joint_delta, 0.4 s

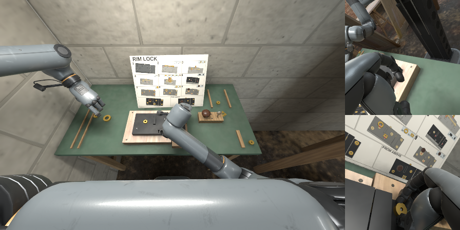R joints 8 14 -50 115 -23 -98 69, 465 -55 908, 4 -2 -100, 93 -36 4, 13, tips 10 31 122, 25 61 124, 6 60 124, -13 42 57. L joints 98 90 -114 101 143 -79 -114, 439 354 1008, 0 0 -100, 56 83 0, 20, tips 17 -21 107, 26 -72 109, 6 -43 74, -13 -40 66. Torso joints 712. Base. Camera 120 0 1453, 55 -1 -84, -1 -100 0

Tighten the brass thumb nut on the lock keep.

R503479501482479476529487t516540479i498479491m500481490r500499500 L500500500500500500500501t500500500i500500500m500500500r500500500 B500500500
